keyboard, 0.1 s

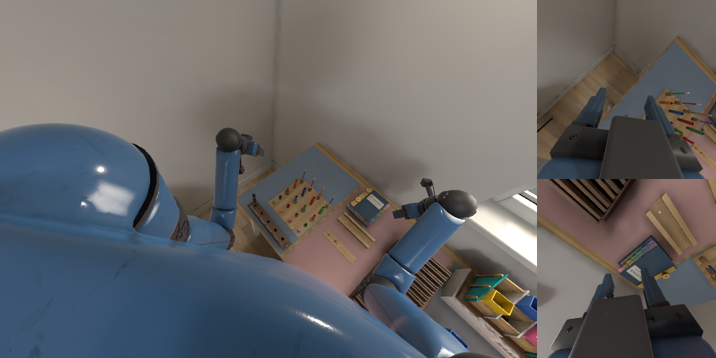R 522 658 240, 10 97 22, -99 11 -2, 50. L -66 590 495, 24 83 51, 95 -9 -31, 70. Base. Camera 1595, 0 86 52, 100 0 0

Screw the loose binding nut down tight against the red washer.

esc
